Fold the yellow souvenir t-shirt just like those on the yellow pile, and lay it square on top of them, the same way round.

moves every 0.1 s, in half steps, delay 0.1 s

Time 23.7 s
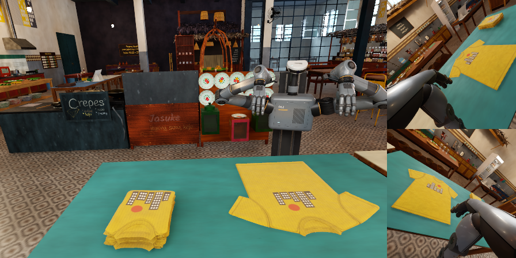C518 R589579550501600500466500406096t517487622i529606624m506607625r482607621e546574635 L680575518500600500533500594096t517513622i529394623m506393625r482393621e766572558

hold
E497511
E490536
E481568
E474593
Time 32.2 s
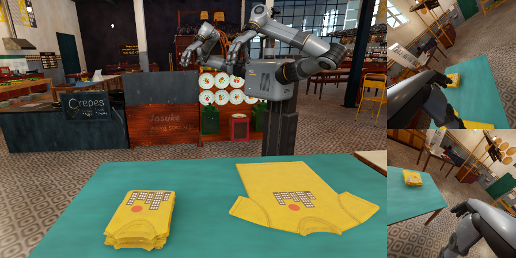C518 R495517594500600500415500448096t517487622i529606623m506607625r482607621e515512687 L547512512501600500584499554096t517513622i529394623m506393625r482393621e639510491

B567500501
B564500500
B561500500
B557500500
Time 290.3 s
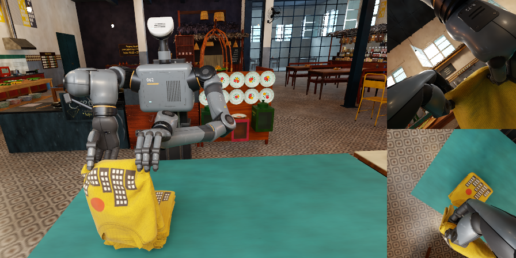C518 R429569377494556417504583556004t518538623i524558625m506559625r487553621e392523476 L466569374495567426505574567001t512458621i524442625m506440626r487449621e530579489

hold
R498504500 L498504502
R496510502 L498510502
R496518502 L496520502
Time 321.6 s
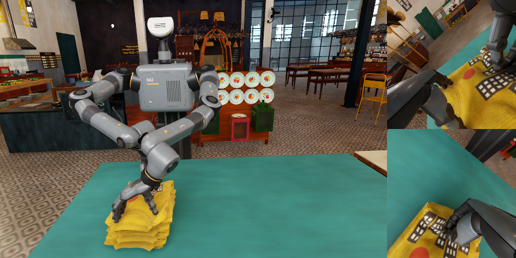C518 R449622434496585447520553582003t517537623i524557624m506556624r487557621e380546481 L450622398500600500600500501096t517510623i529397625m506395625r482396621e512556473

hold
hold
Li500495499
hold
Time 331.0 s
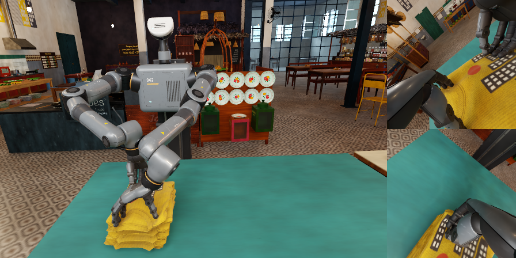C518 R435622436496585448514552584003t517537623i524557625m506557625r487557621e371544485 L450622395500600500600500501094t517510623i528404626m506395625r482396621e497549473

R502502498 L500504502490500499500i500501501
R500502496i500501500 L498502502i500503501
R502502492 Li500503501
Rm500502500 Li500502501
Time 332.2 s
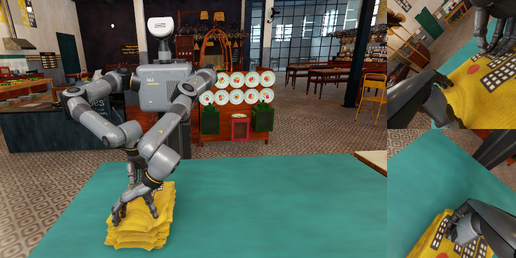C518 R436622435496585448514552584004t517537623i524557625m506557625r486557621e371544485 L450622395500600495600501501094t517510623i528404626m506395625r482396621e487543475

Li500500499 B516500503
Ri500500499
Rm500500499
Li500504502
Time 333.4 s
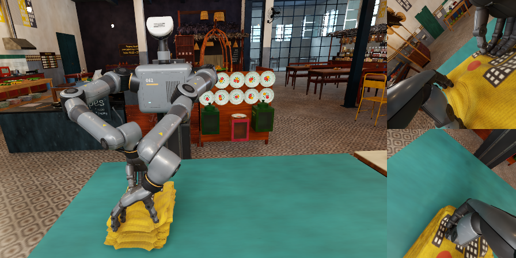C518 R436622430496585447513553584003t517537623i524556625m506557624r486558621e372544480 L451623390500600495600500501093t517510623i528406626m506395625r482396621e487543470

R500500500
L500500500
R500492498m500502501e500490500 L500492500i500499500e500490500
R500476498e500474500 L500476500e500476500
R500458500e500460500 L500458500i500498499e500460500
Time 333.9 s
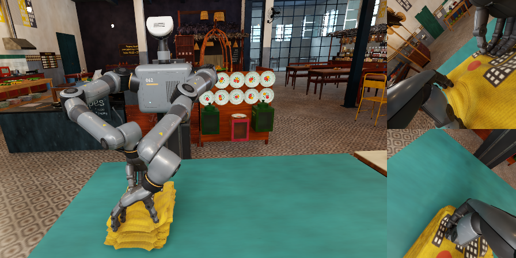C518 R436621430496585448513552584003t517537623i524557625m506557625r486558621e371543480 L451622390500600496600500501093t517510623i528405626m506395625r482396621e487542470

R500448502m500499500e498452500 L500448500i501493498e496450500
R500448502e498454500 L498446502i501492498e492448500
R500454500m500499499e500458500 L500454502e496454500
R500460498e502458500 L500462500e502460500
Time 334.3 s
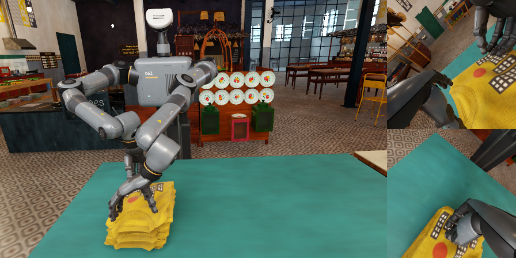C518 R436611430496585447513553584004t517537623i524557625m506557625r486558621e371534480 L451612390500600495600500501096t517510623i529399625m506395625r482396621e486532470

R500472500e502464500 L500472500i500499500e510472499
R502486500e502480500 L500486500e508486500
hold
hold
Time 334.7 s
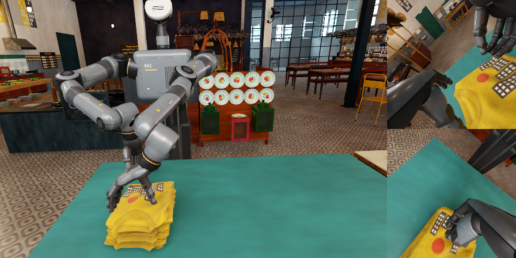C518 R436604430496585447513553584003t517537623i524557625m506557624r486558621e372527480 L451605390500600495600500501096t517510623i529396624m506395625r482396621e488525470

hold
hold
R494490506502502498500t500497500i500502500m500502500r500502500
R489478511502504494500i500503500m500503500r500503500
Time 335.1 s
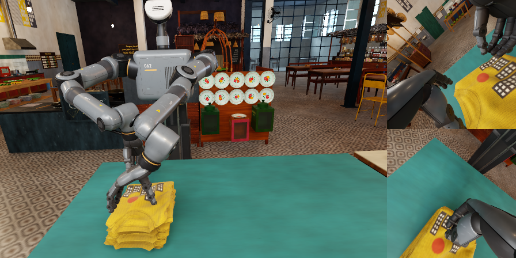C518 R436604429496585447513553584003t517537623i524557625m506557624r486558621e372527480 L451606390500600495600500501096t517510623i529396624m506395625r482396621e487525470

R481468515503506490500t500491500i501508500m500508500r499508500
R473462520505510488500t500497500i500503500m500503500r500502500
R463462526507514488500t500493500i501506500m500506500r499506500
R456462529509520487500t500498500i500502500m500502500r500502500
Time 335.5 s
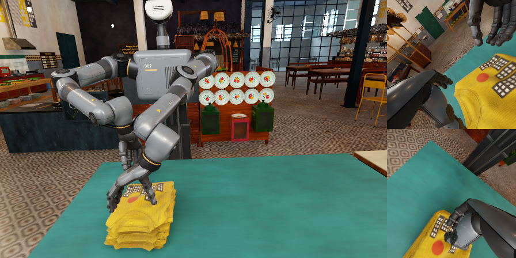C518 R432598433499586450521549584016t517531623i525563625m506563624r486563621e364525484 L451606390500600495600500501096t517510623i529396624m506395625r482396621e488525470

R450466533513522487500t500492500i501507500m500507500r499508500
R446468535513522489500t500498500i500502500m500502500r500502500
R444474535513524489500t500493500i501507500m500507500r499506500
R444478535513526489500t500498500i500502500m500502500r500502500
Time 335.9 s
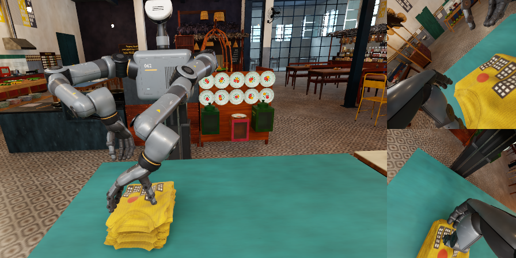C518 R422590440500590457538540583026t517525623i525568625m506568624r485569621e353521493 L451606390500600495600500501096t517510623i529396624m506395625r482396621e488525470

R446480535513526489500t500493500i501507500m500507500r499507500
R448480533511526489500t500498500i500502500m500502500r500502500
R448482533512526491500t500493500i501506500m500507500r499506500
R450486533512526491500t500498500i500502500m500502500r500502500
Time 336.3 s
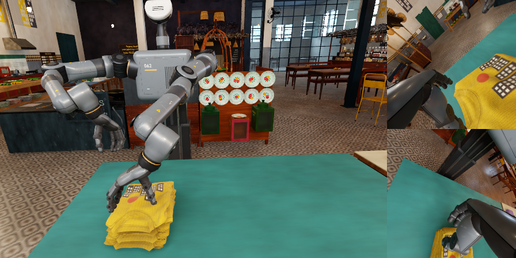C518 R410586448500594465558528577037t517520623i526574625m506574624r485574621e343518506 L451606390500600495600500501096t517510623i529396624m506395625r482396621e488525470

R456488531510524491500t500493500i501507500m500507500r499507500
R461490526508522494500t500498500i500502500m500501500r500502500
R471494520506516496500t500493500i501506500m500506500r499506500
R481498513504510496500t500489500i501510500m500510500r499510500
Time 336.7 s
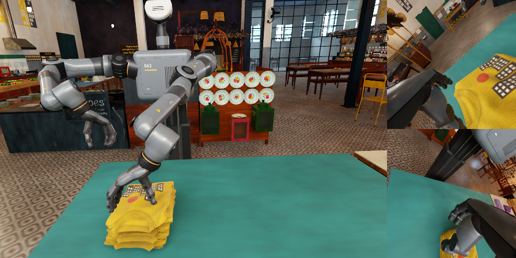C518 R400583455500596472572519566047t517515623i526579625m506579624r485579621e337513518 L451605390500600495600500501096t517510623i529396624m506395625r482396621e488525470

R490500507504506498500t500484500i501515500m500515500r499515500
R498500500502502500500t500483500i502516500m500517500r499515500
Rt500483499i501513500m500518500r499514500
Rt500488498i501509499m500513500r499513500
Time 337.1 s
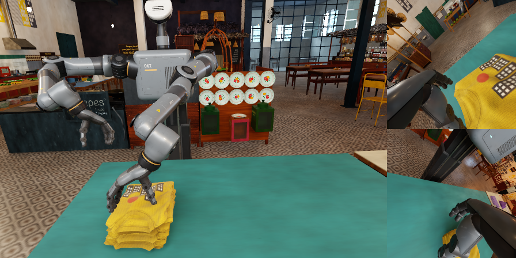C518 R397583457501597474576516563078t517499624i528594625m506594625r483594622e336511521 L451605390500600495600500501096t517510623i529396624m506395625r482396621e487525470

Ri501507498
hold
hold
L502500500500500502500
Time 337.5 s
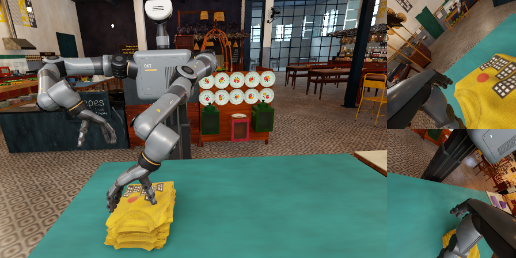C518 R397583457500597474576517563096t517488622i529602625m506607625r482607621e336511521 L451605390500600495600500501096t517510623i529396624m506395625r482396621e487525470

L504502498502498504500
L506504498504496506500
L510506495504494508500
L514506493505492512500
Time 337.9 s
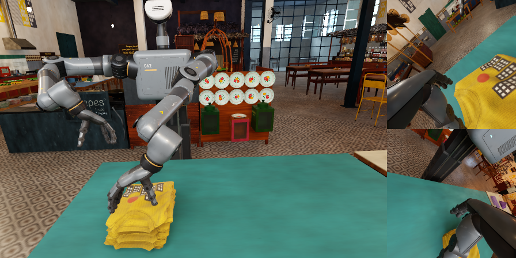C518 R397583457501597474576517563096t517488622i529602625m506607625r482607621e336511521 L452606390497600497600503503096t517510623i529396624m506395625r482396621e490527470

L520508493507492514500
L528504490507490516500
L537502488507488516500e562534501
L545498487505486518500e574542502
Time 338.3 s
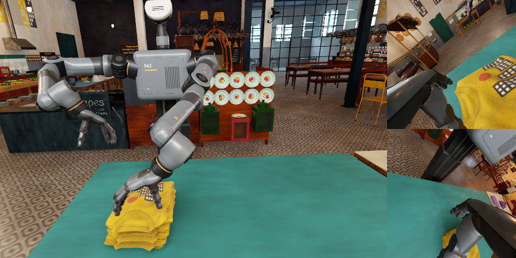C518 R397583457501597474576517563096t517488622i529602625m506607625r482607621e336511521 L456607388487599501599513511096t517510623i529396624m506395625r482396621e500532468

R500498502 L559496489505484518500e585544509
L572488490505484516500e587542515
L582484493503482514500e593544523
L592478499501482514500e598544535
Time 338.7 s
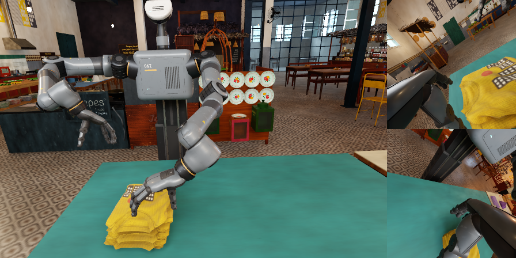C518 R397583457501597474576516563096t517488622i529602625m506607625r482607621e336511521 L470606385475597503594524523096t517510623i529396624m506395625r482396621e517542470

L603474506501482512500
L609468514498484508500
L611460524496484504500
L606456536496486500500
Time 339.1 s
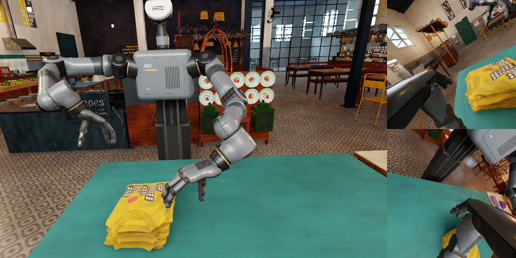C518 R397583457501597474576516563096t517488622i529602625m506607625r482607621e336511521 L492599387468595498589531535096t517510623i529396624m506395625r482396621e539550479

L601452546498488498500
L591450555498490494500e580506572
R500500500 L578450562497494490500
L562450569497498488500
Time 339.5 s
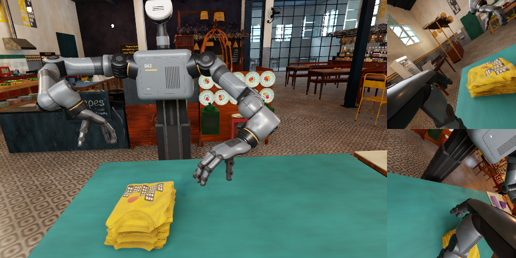C518 R397583457501597474576516563096t517488622i529602625m506607625r482607621e336511521 L514589398472596492586529542096t517510623i529396624m506395625r482396621e560553494

L548452573497500486500
L534458576499500486500
L520464575501502486500
L510470574503506484500e541464550
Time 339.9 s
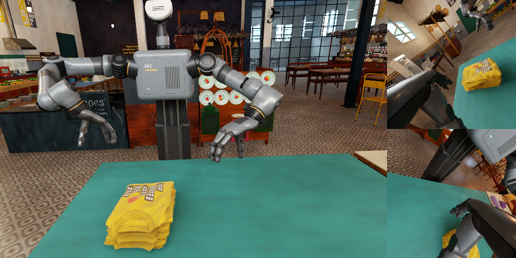C518 R397583457501597474576516563096t517488622i529602625m506607625r482607621e336511521 L524579414482598490588520543096t517510623i529396624m506395625r482396621e574549510

L502476570503506484500e535462544
L496482564503506486500e528464538
L491486559503506488500e522468531
L491490551503506490500e515474523
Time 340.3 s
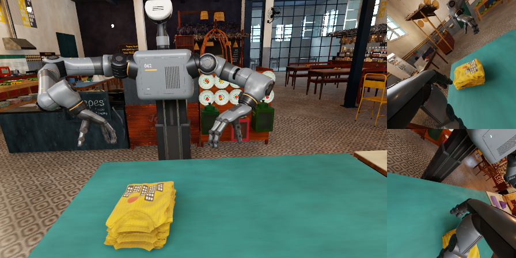C518 R397583457501597474576516563096t517488622i529602625m506607625r482607621e336511521 L524574429494599492592509539096t517510623i529396624m506395625r482396621e582541520

L490494541504506492500e511478517
L492496531504504494500
L495498518502502496500
L498500508502502498500
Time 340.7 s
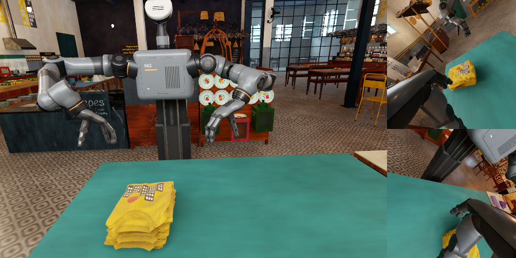C518 R397583457500597474576517563096t517488622i529602625m506607625r482607621e336511521 L523573437500600494593502536096t517510623i529396624m506395625r482396621e584536525

hold
L500500500
hold
hold
